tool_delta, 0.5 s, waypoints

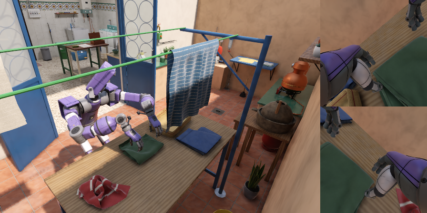R -132 876 967, 0 100 -1, 87 0 -50, 59, tips 15 10 125, 21 84 125, 4 84 126, -13 84 121. L -14 877 1116, 0 100 0, -68 1 73, 59, tips 15 -10 124, 21 -84 125, 4 -84 125, -13 -84 122. Base. Camera 995, 2 50 87, 100 -4 0

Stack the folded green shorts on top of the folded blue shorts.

R493536528511501505501t500501500i500500500m500500500r501499500 L498461527489500498501t500500500i500500500m500500500r500501500 B500500500
